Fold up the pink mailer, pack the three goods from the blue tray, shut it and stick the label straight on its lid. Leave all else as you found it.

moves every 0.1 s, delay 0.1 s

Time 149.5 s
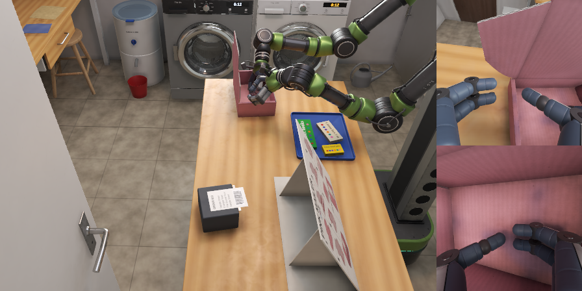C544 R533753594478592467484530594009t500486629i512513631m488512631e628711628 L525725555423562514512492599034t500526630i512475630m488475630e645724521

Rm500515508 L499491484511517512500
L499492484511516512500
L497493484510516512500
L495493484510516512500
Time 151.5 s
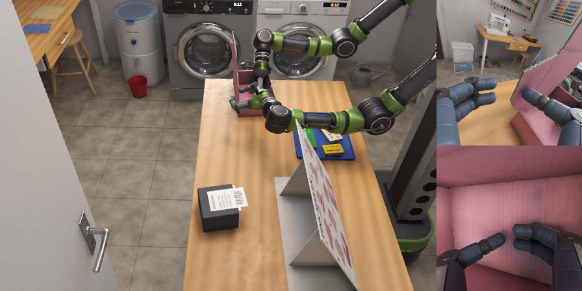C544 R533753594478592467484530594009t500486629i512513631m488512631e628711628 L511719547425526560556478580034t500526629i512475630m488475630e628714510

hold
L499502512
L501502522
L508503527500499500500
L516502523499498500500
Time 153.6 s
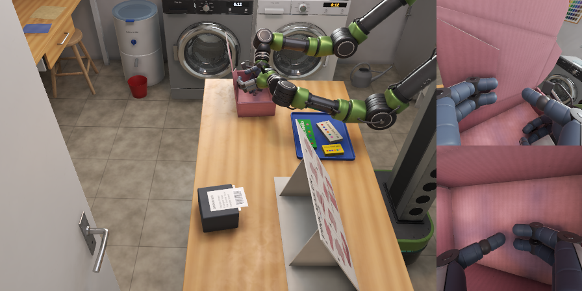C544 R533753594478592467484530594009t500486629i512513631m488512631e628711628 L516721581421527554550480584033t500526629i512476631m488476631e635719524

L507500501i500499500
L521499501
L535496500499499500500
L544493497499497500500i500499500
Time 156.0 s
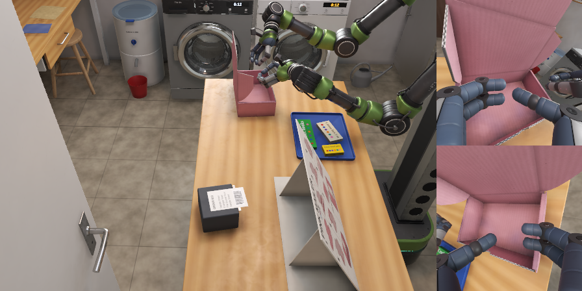C544 R535724612453573450467538587034t500474629i512525631m488526631e636716638 L536719580424550542534475591004t500510626i512489629m488489629e651727524

R500489536492495521500 L496509505498497476500t500504504i500498502m500498502
R492491533493495522500 L495510505498497476500t500503503
R485493530493495522500 L494512505498497476500
R478495527494494522500 L494513505498497477500
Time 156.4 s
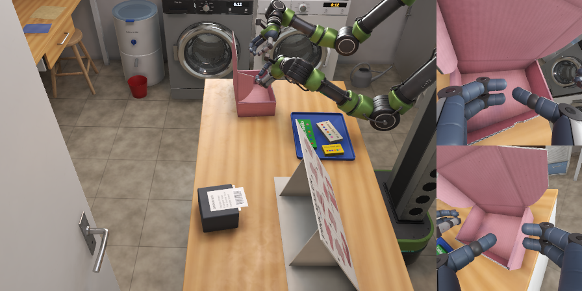C544 R533720624440554441452535581034t500474629i512525631m488525631e638716644 L534724582441571538523469592009t500514630i512488631m488488630e641722526

R472497524494494522500 L494515506498497477500
R465497521495495521500 L495518506498497477500
R460498516495495520500 L495522506498498477500
R459499507497497515500 L496527505499498482500
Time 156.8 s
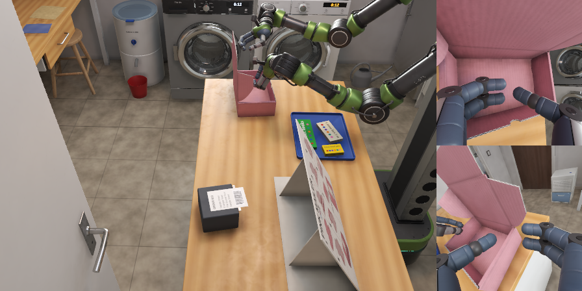C544 R521719632433533433439527574034t500474629i512525631m488525631e628707650 L532730584461585535511467594010t500514630i512487631m488487631e632717529

R461500498499498509500 L497531504499498487500
R463501492500499504500 L499533504499499490500
R473500491500500502500 L500537503499499493500
R486499494 L501544503
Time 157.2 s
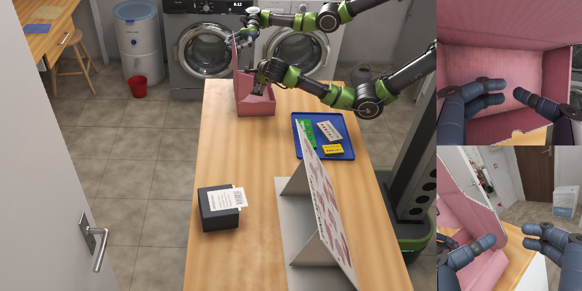C544 R507719631432526431435523572034t500474629i512525631m488525631e614690654 L531742586474591533504467594010t500514630i512487631m488487631e628714530

L501542502
L502532501
L501522500
L502518500
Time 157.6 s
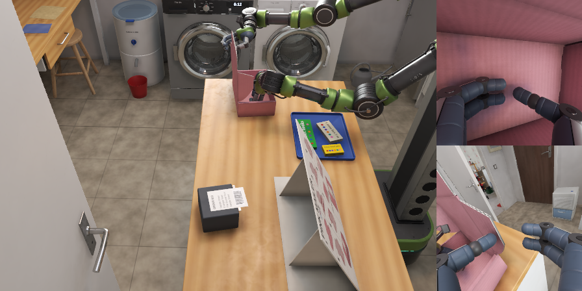C544 R506719630432526431435522573034t500474629i512525631m488525631e612687654 L531753587474591533504467594009t500514630i512487631m488489629e629714530

L502519500
L502519501
Lm500495505
Lm500493507
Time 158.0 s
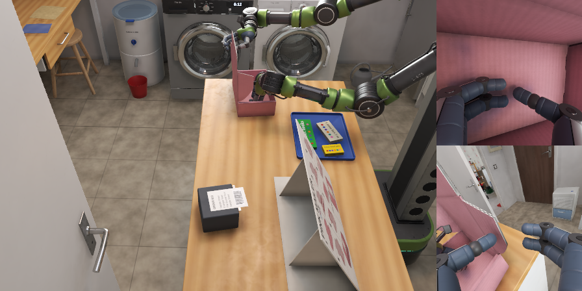C544 R506718630432526432435522573034t500474629i512525631m488525631e612687654 L531754586474592531503469595007t500514630i512487631m488493625e628714531

Lm500492508
Lm500491509
Lm500490509
Lm500489510
R498501500 Lm500488510
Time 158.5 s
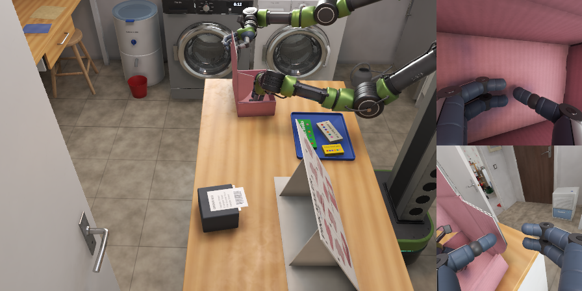C544 R506718630432526432435522573034t500474629i512525631m488525631e612687654 L531754586474592530503470595007t500514630i512487631m488492628e628713531

Lm500488510
Lm500487509
Lm500487509
hold
R499501500 Lm500487508
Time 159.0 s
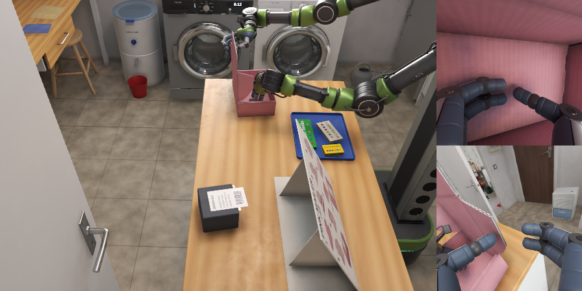C544 R506719630432526432435522573034t500474629i512525631m488525631e611686654 L531753586474592530503470595008t500514630i512487631m488490630e628713531

hold
R499501498 Lm500486508
R500502489
R503503479
R510503475501501500500 Lm500485509
R517502479501502500500
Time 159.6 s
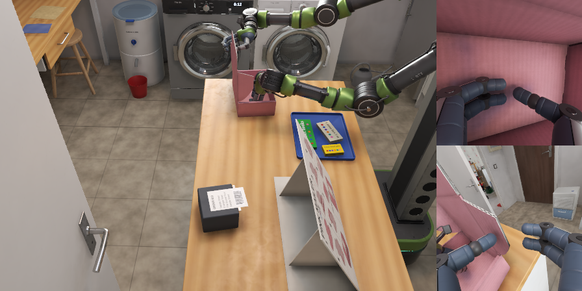C544 R507719626432526432435522573034t500474629i512525631m488525631e615693650 L531753586474592530503470595008t500514630i512487631m488490630e628713531

R525502486501503500500
R530501490501503500500 Lm500484509
R531501490501503501500
R529501486501503501500m500498499
